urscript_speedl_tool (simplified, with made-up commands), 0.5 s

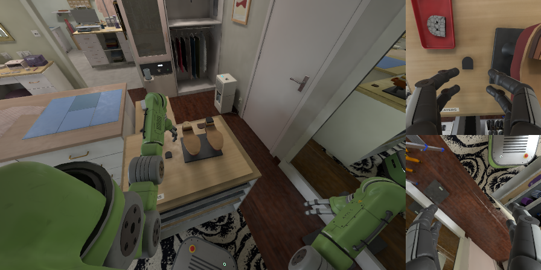R 528 657 143, 0 100 0, -94 0 34, 126, tips 18 -74 147, 18 74 147, -18 74 147, -18 -74 147. L -207 592 521, 1 100 1, 97 -1 25, 52, tips 19 34 146, 18 -34 147, -18 -34 147, -18 34 147. Base. Head 20 47. Camera 756, 0 73 68, 100 0 0

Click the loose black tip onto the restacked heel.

right: speedl(in_tool([-0.001, 0.000, 0.000, 0.00, 0.00, 0.00]), a=5)
right: rq_move(0)
right: set_thumb([0.000, 0.000, 0.000])
right: set_index([0.000, 0.000, 0.000])
right: set_middle([0.000, 0.000, 0.000])
right: set_ring([0.000, 0.000, 0.000])
left: speedl(in_tool([-0.017, -0.036, 0.198, 0.00, 0.00, -0.05]), a=5)
left: rq_move(149)
left: set_thumb([0.000, 0.000, 0.000])
left: set_index([0.000, 0.000, 0.000])
left: set_middle([0.000, 0.000, 0.000])
left: set_ring([0.000, 0.000, 0.000])
set_base([0.000, 0.000, 0.000])
set_head([0.00, 0.00])
